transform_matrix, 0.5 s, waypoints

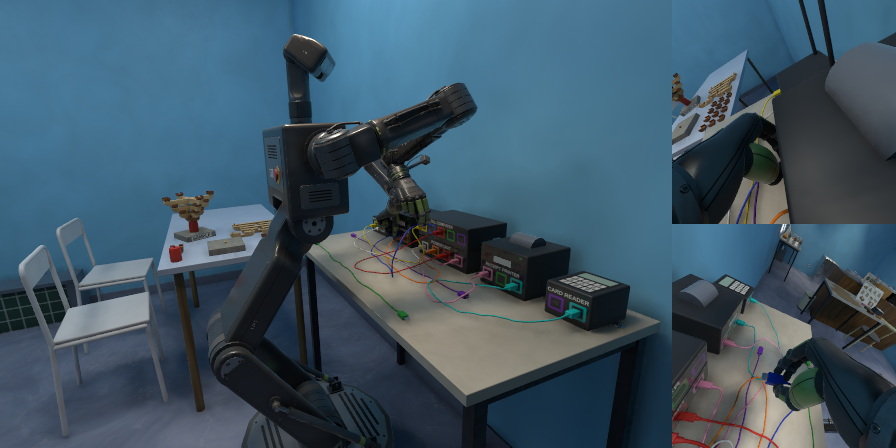R 340 -111 185, 16 -10 -98, -21 -98 7, 9, tips 15 34 124, 25 59 126, 6 58 125, -10 43 56, -22 42 50. L 452 256 45, 15 9 -98, 11 -99 -7, 8, tips 16 -33 125, 23 -59 126, 7 -54 125, -10 -43 56, -22 -42 51. Base. Camera -275 -993 444, 35 91 -24, 93 -37 -5
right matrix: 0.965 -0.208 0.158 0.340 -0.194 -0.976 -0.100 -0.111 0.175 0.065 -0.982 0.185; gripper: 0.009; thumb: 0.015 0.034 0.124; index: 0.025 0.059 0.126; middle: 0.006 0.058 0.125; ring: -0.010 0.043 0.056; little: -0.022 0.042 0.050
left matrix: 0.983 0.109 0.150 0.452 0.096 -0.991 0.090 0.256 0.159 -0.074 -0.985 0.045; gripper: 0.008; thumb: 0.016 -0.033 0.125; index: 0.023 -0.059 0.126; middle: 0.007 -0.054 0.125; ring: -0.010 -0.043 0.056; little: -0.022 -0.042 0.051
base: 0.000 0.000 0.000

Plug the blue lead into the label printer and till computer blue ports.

right matrix: 0.965 -0.208 0.157 0.342 -0.194 -0.976 -0.098 -0.112 0.174 0.065 -0.983 0.185; gripper: 0.000; thumb: 0.018 0.056 0.116; index: 0.022 0.046 0.121; middle: 0.005 0.049 0.121; little: -0.021 0.042 0.051
left matrix: 0.980 0.110 0.166 0.462 0.096 -0.992 0.085 0.254 0.174 -0.067 -0.982 0.047; gripper: 0.000; thumb: 0.018 -0.061 0.114; index: 0.021 -0.043 0.120; middle: 0.005 -0.042 0.119; little: -0.021 -0.041 0.051
base: 0.001 0.000 0.000
